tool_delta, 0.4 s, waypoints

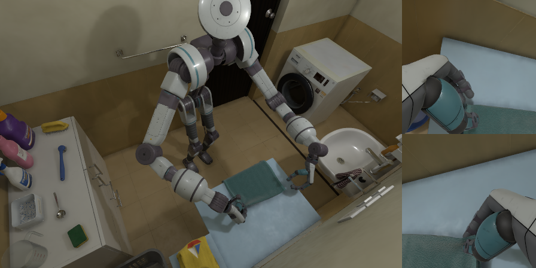R 327 1203 330, 55 63 55, 32 45 -84, 0, tips 18 45 153, 26 64 154, 6 63 156. L 633 1170 476, -76 63 -17, -52 -44 73, 30, tips 22 -32 153, 30 -83 154, 6 -83 154. Base. Camera 2055, 5 82 57, 100 -6 0

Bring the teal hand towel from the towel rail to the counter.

R500500500500500500501t507527490i503483492m501488493 L501502491500499500499t500500500i500500500m500500501 B500500500
